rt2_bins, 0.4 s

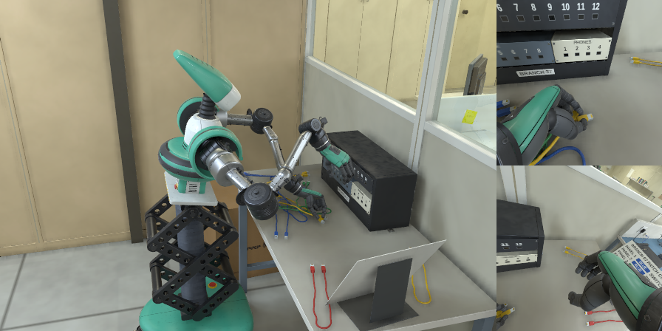R 486 -343 1051, 13 15 -98, 77 -64 0, 40, tips 15 19 124, 21 74 125, 4 74 125, -13 75 122, -28 77 109. L 501 -169 783, 13 -57 -81, -98 -18 -4, 2, tips 16 -35 123, 16 -60 125, 6 -43 73, -10 -40 65, -22 -39 59. Base. Camera -201 -1743 1776, 22 89 -41, 97 -24 0

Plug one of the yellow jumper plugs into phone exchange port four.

0 128 128 128 128 128 128 149 128 128 128 128 128 128 128 128 128 128 128 128 128 128 128 129 126 123 128 128 128 255 128 122 126 129 135 126 128 128 126 128 128 127 129 128 126 128 128 128
